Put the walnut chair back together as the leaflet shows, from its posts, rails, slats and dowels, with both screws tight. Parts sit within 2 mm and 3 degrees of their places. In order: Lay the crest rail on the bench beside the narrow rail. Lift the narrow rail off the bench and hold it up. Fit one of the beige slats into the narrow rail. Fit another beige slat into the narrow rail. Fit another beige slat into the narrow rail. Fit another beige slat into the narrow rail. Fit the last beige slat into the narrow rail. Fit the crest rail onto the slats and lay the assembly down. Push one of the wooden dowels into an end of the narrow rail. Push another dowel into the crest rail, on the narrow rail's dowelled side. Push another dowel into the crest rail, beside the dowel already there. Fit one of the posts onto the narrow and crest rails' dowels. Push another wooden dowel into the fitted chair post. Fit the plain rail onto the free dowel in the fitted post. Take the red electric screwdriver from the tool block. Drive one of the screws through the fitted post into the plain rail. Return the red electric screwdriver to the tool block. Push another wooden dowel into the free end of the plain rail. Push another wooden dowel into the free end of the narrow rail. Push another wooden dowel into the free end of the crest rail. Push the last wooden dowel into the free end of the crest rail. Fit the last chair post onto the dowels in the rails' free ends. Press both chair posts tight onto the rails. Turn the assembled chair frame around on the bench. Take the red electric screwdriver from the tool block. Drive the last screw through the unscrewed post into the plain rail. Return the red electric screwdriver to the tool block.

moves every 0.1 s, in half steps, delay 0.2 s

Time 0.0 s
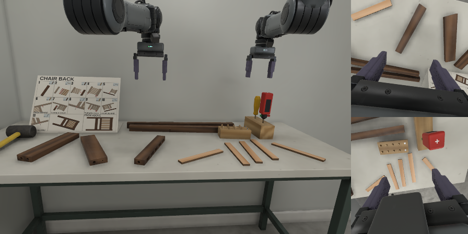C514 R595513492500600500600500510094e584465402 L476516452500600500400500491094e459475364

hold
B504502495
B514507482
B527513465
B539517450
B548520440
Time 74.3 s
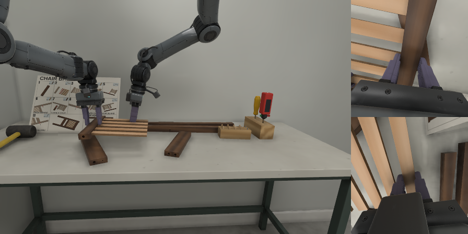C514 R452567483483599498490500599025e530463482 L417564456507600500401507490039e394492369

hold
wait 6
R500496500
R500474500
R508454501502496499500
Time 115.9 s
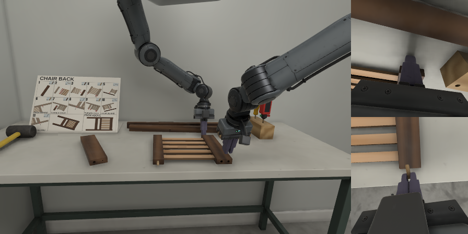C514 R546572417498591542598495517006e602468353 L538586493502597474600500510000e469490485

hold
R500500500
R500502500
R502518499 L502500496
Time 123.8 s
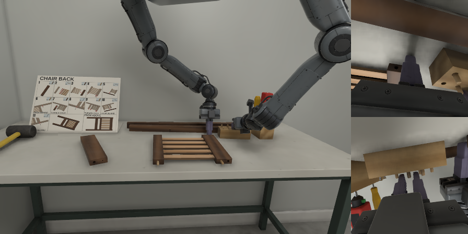C514 R576572496491540591400500490018e610482400 L545586494502597474600500509000e477487486

R500500500498500501482
hold
hold
hold
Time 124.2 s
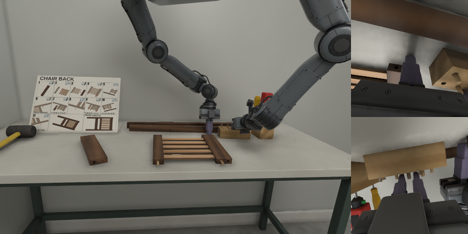C514 R576573496491541591400500490018e609483401 L545586494502597474600500509000e477487486

hold
hold
hold
hold
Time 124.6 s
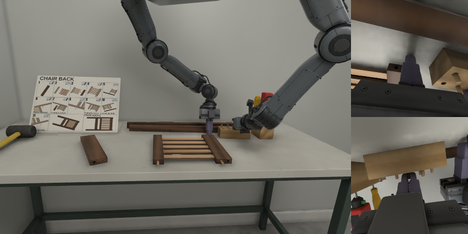C514 R576573496491541591400500490006e610482401 L545586494502597474600500509000e477487486

R500474500
R500448497498502501500
R498444483496512514500
R493456467492522531500
R485478452487530543500
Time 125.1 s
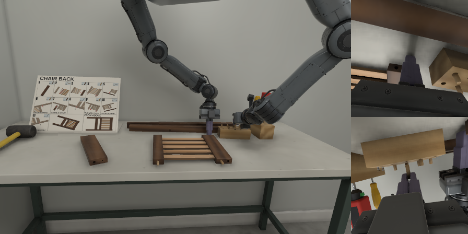C514 R576565495492542591400498492006e613479399 L545586494502597474600500509000e477487486

R484498445483536551500
R485508442483538554500
R482510442483538554500e497494469
R483510441483538554500
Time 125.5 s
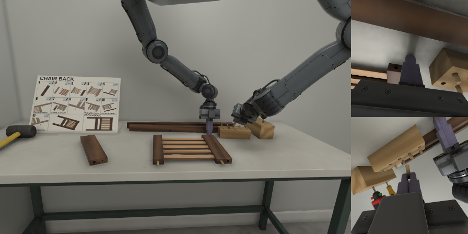C514 R573562484498550587408465518006e616476390 L545586494502597474600500509000e477487486

R483512441483538554500
R480512440482538553500
R479510439480538554500
R480510440482538555500
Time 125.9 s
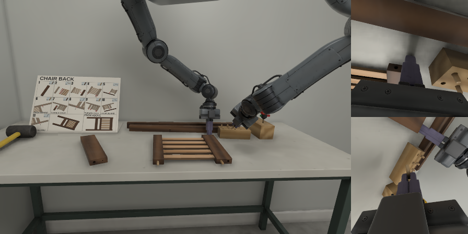C514 R569564471500560580439436547006e615474382 L545586494502597474600500509000e477487486

R480508440483540554500
R482508439482544550500
R482510439484548546500
R483510441486552541500
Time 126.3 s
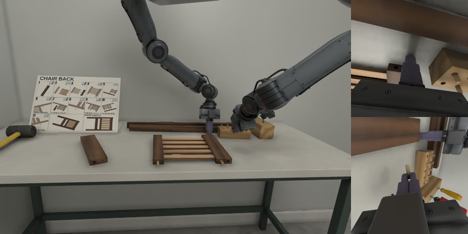C514 R564566458496570572486429568006e616471375 L545586494502597474600500509000e477487486

R483510441486554539500
R483508441484556537500e483502475
R483508441483556536500
R483508441483556536500
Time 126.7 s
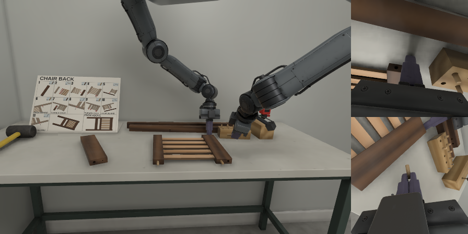C514 R561568444500577564536440572006e612470368 L545586494502597474600500509000e477487486

R481510438484556537500
R482510439484556537500
R480508440484556537500
R480508440483554536500
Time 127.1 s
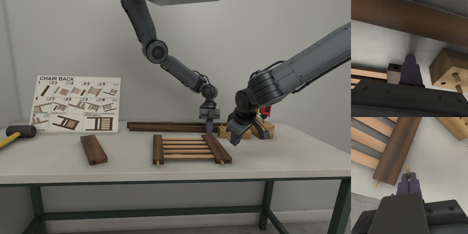C514 R557570431503585553577464553006e609469362 L545586494502597474600500509000e477487486

R482508442485552534500
R484506453488542529500
R488504465491532521500
R496502483495518512500
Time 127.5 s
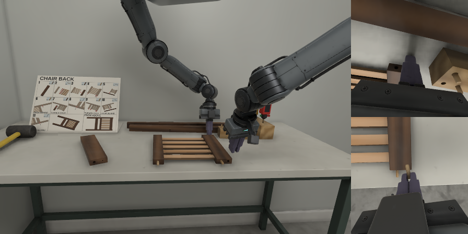C514 R552572418499590543598492519006e607466357 L545586494502597474600500509000e477487486

hold
hold
hold
R500518500 L500500497
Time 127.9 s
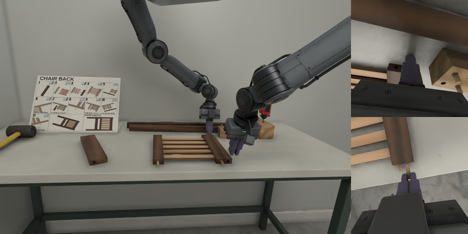C514 R551572415496591540600500508006e608465355 L545586494502597474600500509000e477487486

R500536500502500499500 L500500494
R498544501 L500500494
R498546501 L500500494
R500544500
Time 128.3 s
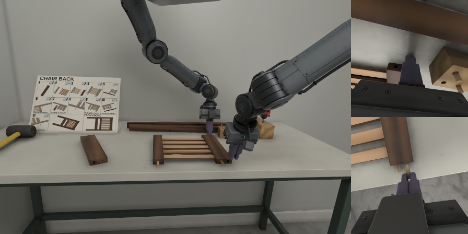C514 R551577415497591541600500508006e606467355 L545586493502597474600500509000e477488486

R500536500
R501520504
R499506508e502506511
R499502508 L500500500
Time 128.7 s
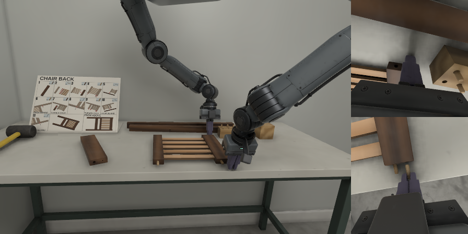C514 R551586415497591541600500508006e602471357 L545586492502597474600500509000e476488485

R499502511
R499502511 L500500497
R499502511 L500500494
R499502511 L500500494
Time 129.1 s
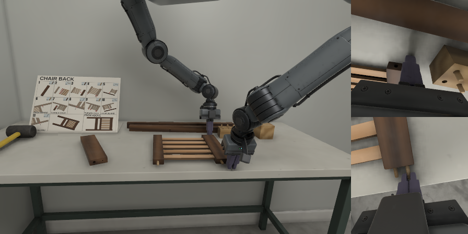C514 R551586417497591541600500508006e602472359 L545586492502597474600500509000e476487485

R499502511 L499500493
R499502511
hold
R498502510503500500500
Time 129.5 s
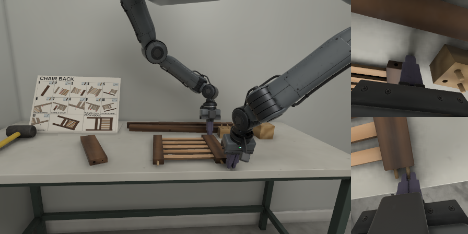C514 R551586418497591540600500508006e602472359 L545586492502597475600500509000e476488485

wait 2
R499502517 L501498489
R497502524 L501498483
R498502523
hold
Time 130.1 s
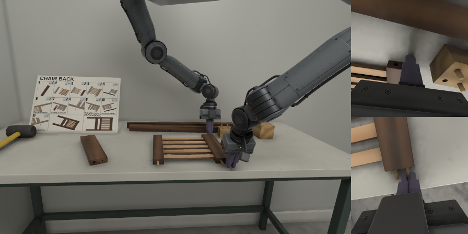C514 R551586419497591540600500509006e602473359 L545586492502597475600500509000e476488485

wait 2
R497500515 L499502490
R499500511 L499502498
R500500506 L498498510
R500498500 L499494517
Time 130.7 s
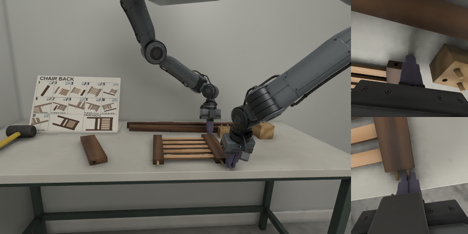C514 R551586419497592540600500509006e602473360 L545586492502597476600500509000e475488485

L499494514e504490517
Le508484528
Le510480531
Le512480532
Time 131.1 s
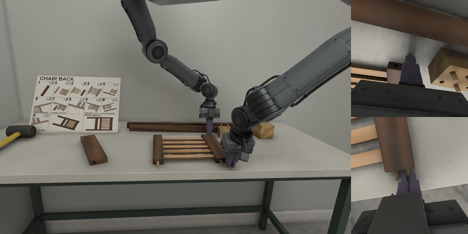C514 R551586420497591541600500508006e602473359 L545585494502597474600500509000e477487487

L500500500500500500500e512478529
Le512478526
L501498502e514478525
Le514480522
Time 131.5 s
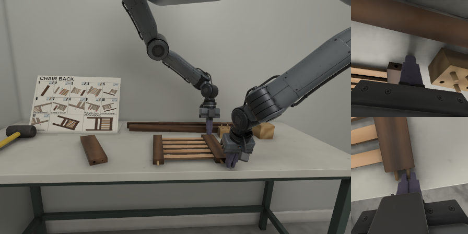C514 R551586420497591541600500508006e602473359 L544585494502597474600500509000e479482494

Le514478522
Le514478520
Le514478520
Le514478520
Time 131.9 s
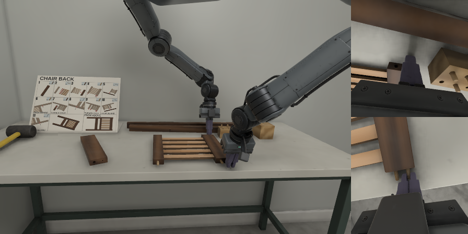C514 R551586419497591541600500508006e602473359 L545585495502597475600500509000e482478499

Le514478517
Le514478517
L502500499e514476517
R500500500500500500514 L499486498e504474526
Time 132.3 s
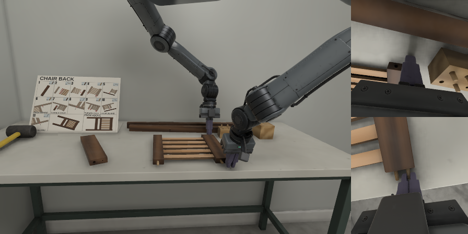C514 R551586419497591541600500508006e602473359 L544585495502597474600500509000e485473503

L497452500
L494420502
L494402500
L490398498
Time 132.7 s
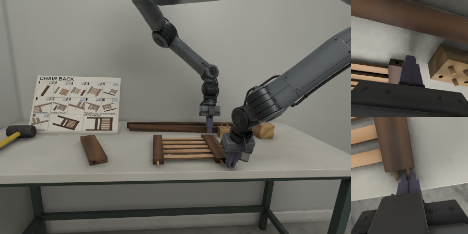C514 R551586419497591541600500508006e602473359 L544580494502597475600500509000e485467509

L483400496
R500490497 L464416492e455458546
R501464492 L433448486e435470540
R499438493500498500534 L408478482e414490529
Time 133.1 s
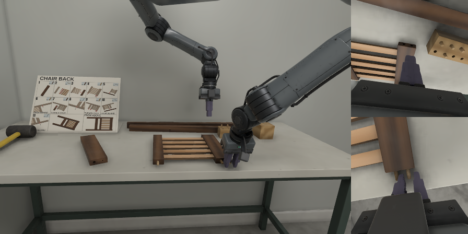C514 R551586419497591541600500508020e602473359 L542558494502597475600500509000e475460521

R495420510499494498500 L398494477
R491422539497486497500 L398498480
R483454572495470494500 L399500481
R477484596491458489500 L395502479
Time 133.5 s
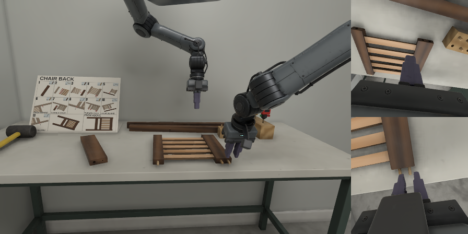C514 R551574419496591541599499510020e607467357 L524551490502597475600500509000e458456528

R475498606491454489500 L395500479
R475500606491452489500 L398500480
R478502603490452488500 L400500478
R477502602490452488500 L398500480e408476482
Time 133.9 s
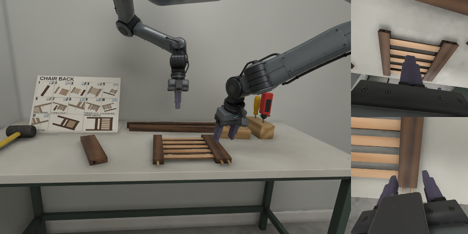C514 R546568438492594534592495538054e609473366 L501551486502597475600500509000e436455528

R477500602491454489500 L398500480e407472477
R480500602489454491500 L398500480e406472470
R480500599488452489500 L398502477e405468463
R478500600488452489500 L398500480
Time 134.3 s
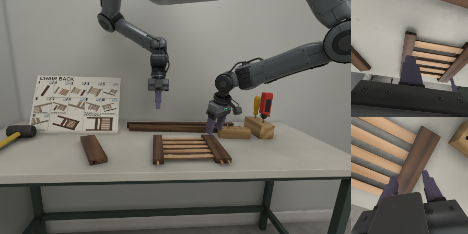C514 R541568461490597524572490568054e602484384 L479551481502597475600500509000e416450524

R477502602488452489500 L401500480
R478502600490452488500 L409500480
R478498600491452489500 L429500485
R481498601491454489500 L452500491
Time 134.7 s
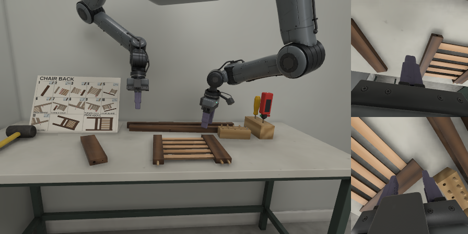C514 R537568483492599512542492590054e586494408 L456551477502597474600500509000e395442515

R482500602490454488500 L479500497
R483508588491460489500
R488522560495476494500
R496530530
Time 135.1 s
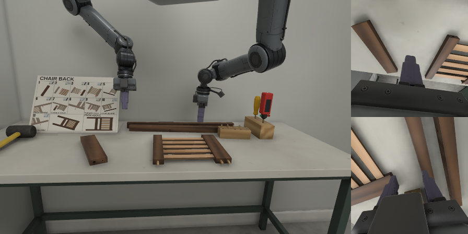C514 R533568506498600503507497600054e575490438 L445551474502597474600500509000e386437508

R501520510500498500500 L500500497
hold
hold
hold
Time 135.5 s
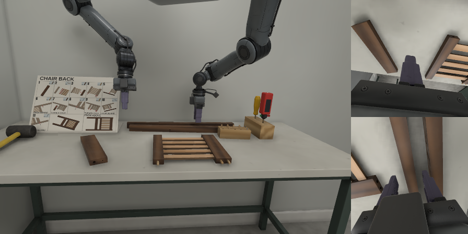C514 R531573515500600500495500600054e570484450 L445551474502597474600500509000e386437508

hold
R499522498
R500542497
R500546497
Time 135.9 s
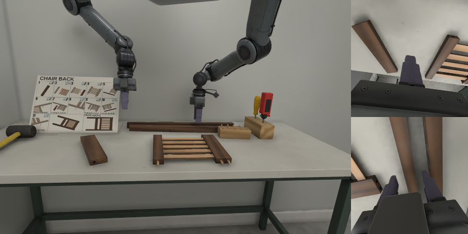C514 R531573515500600500495500600054e570484450 L445551474502597474600500509000e386437508

R500544500500502500500
R500540500
R500532500
R503516500502500499500
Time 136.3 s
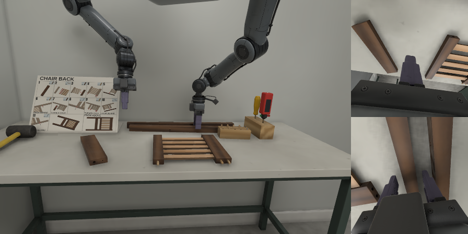C514 R531582515500600500496500600054e567483451 L445551474502597474600500509000e386437508

R501504502
hold
R499500498500500500460
R499500498500500500460
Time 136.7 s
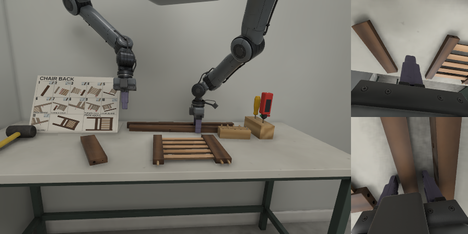C514 R531587515500600500496500600054e565483452 L445551474502597474600500509000e386437508

R500500500500500500460
R500500500500500500460
R500500500500500500462
R500500500
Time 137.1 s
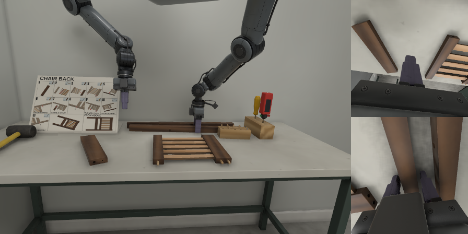C514 R531587514500600500496500600038e565483452 L445551474502597474600500509000e386437508

hold
hold
R499478498
R498452494
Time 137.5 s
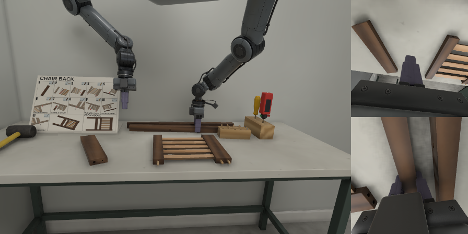C514 R531586515500600500496500600029e565483452 L445551474502597474600500509000e386437508

R493436480
R491436455498498501500
R486446428
R480458409500498503500
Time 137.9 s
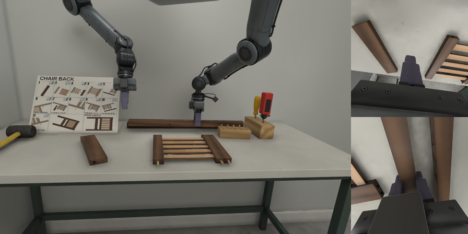C514 R530576511501600501496499600029e570485448 L445551475502597474600500509000e386437508

R478468400500496503500
R476472399 L503502500
R473478402498498501500e466534400 L523512509
R472488403498498501500e459530385 L547522518
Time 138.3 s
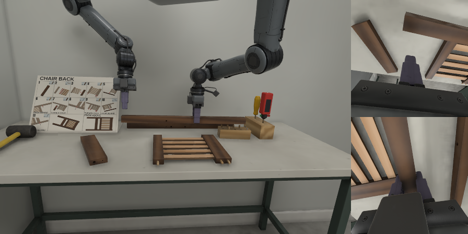C514 R526567491501600501494499600029e573492432 L445551474502597474600500509000e386437508

R472498400e479518389 L570532527
R472504403498498501500e512504413 L584538530500498500500
R470508407e537496442 L592542534
R467512410e548492467 L591542535
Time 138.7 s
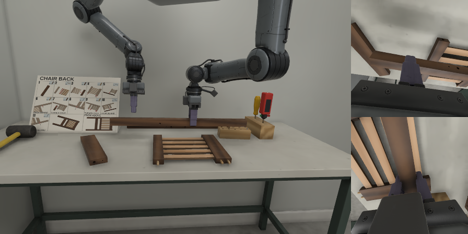C514 R520565470501600500493500600029e567498409 L457557479502597474600500509000e395444514

R467514410e551492483 L586548532500498500500
R467516410500498503500e550492494 L580556529
R467516407 L557574520
R467514407 L532586512
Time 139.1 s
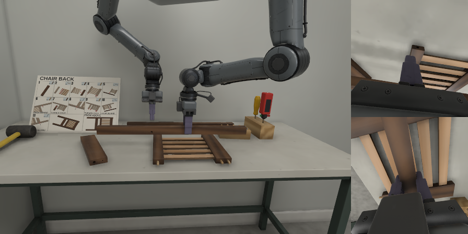C514 R513568450501600501492500600029e577497401 L476567486503597474599500510000e414455521

R466514408498496501500 L513576502e541536486
R466514408 L504554499
R469514408 L502528499
R469516408498498504500 L499508498
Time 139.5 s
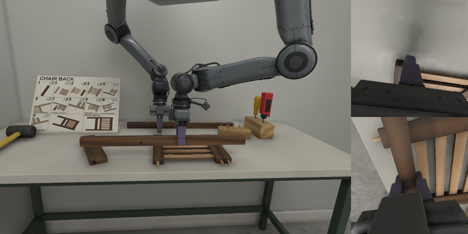C514 R506572429502600501491500600029e585495404 L483584487502596474599500510000e427465520

R469522418
R472528434
R484538466
R495544497
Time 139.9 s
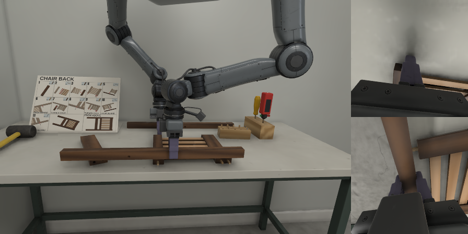C514 R499577410501600500491500600029e584495410 L483586487503597474599500510000e429466519

R499538511 L501500502
R497524508
R498510501
R500502500
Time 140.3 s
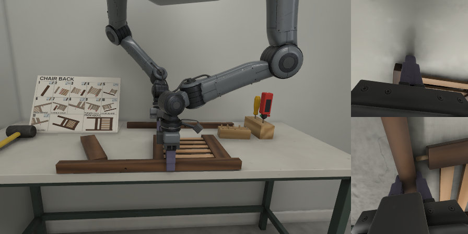C514 R498586409501600500490500600029e579495415 L483586488503597474599500510000e429466519

hold
hold
R498500501 L500500497
R495500504 L502500496
R495500507 L502500493
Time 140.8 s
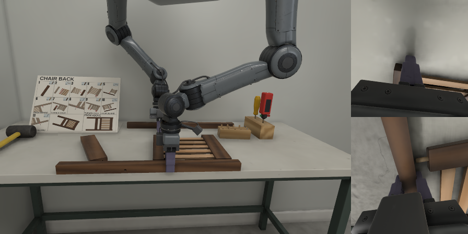C514 R498586409500600500490500600029e579495415 L483586487503597474599500510000e429466519

R498500507 L500500494
R498500507
R497500505
R494500502
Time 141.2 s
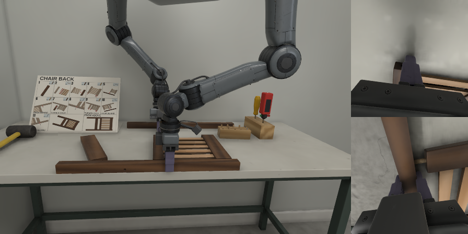C514 R497586410500600500490500600029e578496415 L483586486503597474599500510000e429467518

hold
R498500501
R503500503
hold
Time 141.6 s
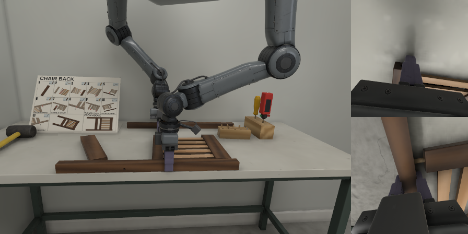C514 R496586410500600500490500600029e578496415 L483586486503597474599500510000e429467518

R505500503
R507500505
R507500505 L502500499
hold
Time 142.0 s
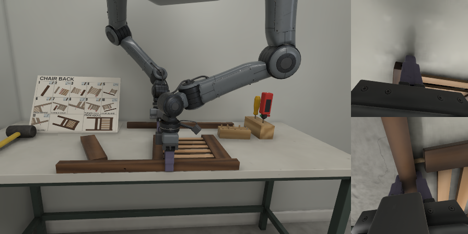C514 R497586411500600500490500600029e578496415 L483586486503597474599500510000e429467518

R498500504
R497500508 L502500490
R495500512 L501498483
R496500517 L500498479
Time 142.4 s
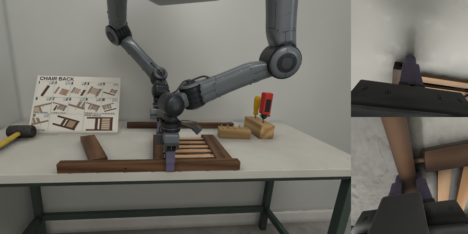C514 R497586411500600500490500600029e579495415 L484586486503597475599500510000e429467518

R496500520 L502498472
R498500523 L503498466
R498500525 L501498462
R498500531 L502500459
